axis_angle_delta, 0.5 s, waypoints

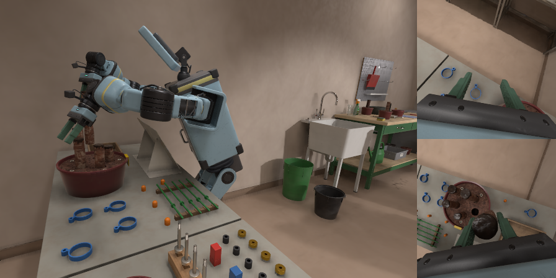R 592 -58 1183, 25 27 -93, 74 -67 0, 45. L 564 369 1076, 52 37 -77, 57 -82 -1, 64. Base. Camera 271 1249 1301, -24 -94 -25, -97 24 4

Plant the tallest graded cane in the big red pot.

right position: -5.1 8.2 -1.1; rotation: -0.01 -0.01 1.00 7.3; gripper: 3.5
left position: 0.0 0.0 0.0
